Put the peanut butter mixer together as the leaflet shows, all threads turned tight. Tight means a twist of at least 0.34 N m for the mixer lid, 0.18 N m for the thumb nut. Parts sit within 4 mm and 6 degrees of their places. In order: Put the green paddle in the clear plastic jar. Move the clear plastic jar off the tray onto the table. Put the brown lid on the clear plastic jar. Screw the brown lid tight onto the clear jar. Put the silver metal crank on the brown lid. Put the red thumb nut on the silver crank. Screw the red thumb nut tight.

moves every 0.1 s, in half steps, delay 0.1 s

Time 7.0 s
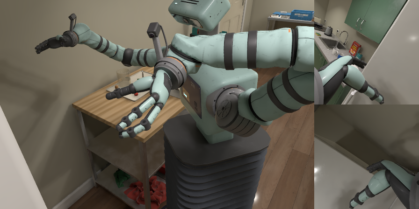C532 R399567455527487405406520471081t513490603i518589604m503590605e455613544 L481556330410527466464495593081t513510603i518411604m503411605e583541348

B511510527
B506505513
hold
hold
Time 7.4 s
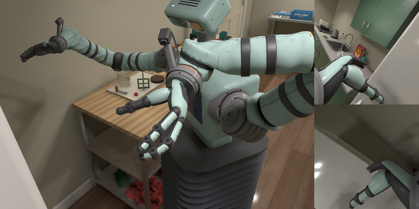C532 R398566444532488406408519466081t513490603i518589604m503590605e448613535 L486556323412527462459495591081t513510603i518411604m503411605e586541346

hold
hold
hold
hold
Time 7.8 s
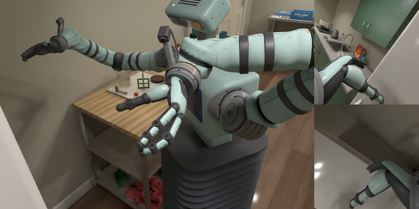C532 R398567445532487406408519466081t513490603i518589604m503590605e448613535 L486556324412527462459495591081t513510603i518411604m503411605e585541346

hold
hold
hold
E492500
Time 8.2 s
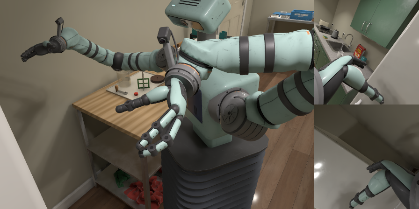C532 R398567445532487406408519466081t513490603i518589604m503590605e448613535 L486556324412527462459495591081t513510603i518411604m503411605e586541346

E474501
E447503
E417504
E389506
